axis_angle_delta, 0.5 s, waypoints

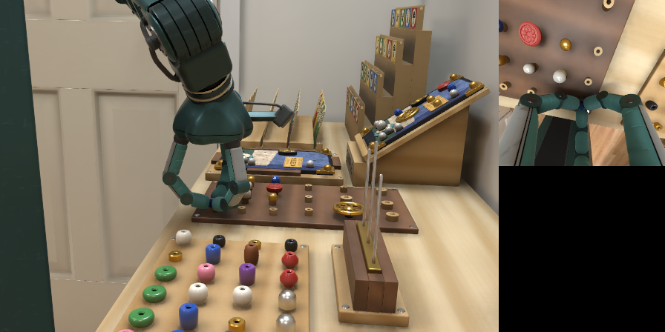R 137 -167 7, 0 0 -100, -73 -69 0, 9, tips 0 -13 137, 11 6 138, -11 6 138. Base. Camera -111 -777 248, 42 86 -27, 90 -44 2

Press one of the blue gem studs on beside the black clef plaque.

position: 0.0 0.0 0.0; rotation: -0.94 -0.35 0.04 0.4; gripper: 0.0; thumb: 0.0 0.2 -0.1; index: -0.2 -0.2 -0.3; middle: 0.3 -0.2 -0.3
base: 0.0 0.0 -0.1
